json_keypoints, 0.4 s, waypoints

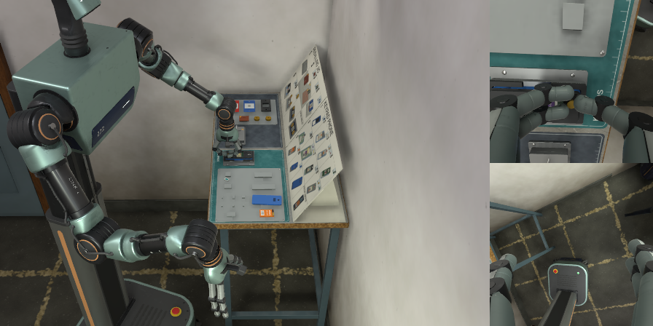R 566 -249 1113, 21 21 -96, 3 -98 -21, 126, tips 0 -75 146, 12 74 147, -12 74 147. L 251 519 855, 0 0 -100, -94 -34 0, 2, tips 0 11 130, 12 -6 130, -12 -10 131. Base. Camera 895 -1012 2269, -26 70 -66, 94 34 -1
{"right": {"points": [540.8, -273.5, 1228.0, 563.1, -177.1, 1128.3, 568.1, -320.0, 1098.2], "thumb": [0.0, -74.9, 145.6], "index": [11.5, 73.7, 146.7], "middle": [-11.5, 73.7, 146.7]}, "left": {"points": [251.5, 519.4, 974.6, 241.1, 515.4, 854.6, 261.5, 522.8, 854.5], "thumb": [0.0, 11.2, 129.6], "index": [11.5, -5.6, 130.4], "middle": [-11.5, -9.8, 130.9]}, "base": [0.0, 0.0, 0.000]}

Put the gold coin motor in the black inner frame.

{"right": {"points": [540.5, -273.6, 1228.0, 562.9, -177.1, 1128.3, 568.0, -320.0, 1098.2], "index": [11.5, 73.6, 146.8], "middle": [-11.5, 73.6, 146.8]}, "left": {"points": [249.5, 524.0, 968.4, 239.9, 520.4, 848.4, 258.7, 527.2, 848.4], "thumb": [0.0, 10.1, 129.1], "index": [11.5, -5.5, 130.4], "middle": [-11.5, -8.2, 130.0]}, "base": [0.1, 0.0, 0.000]}
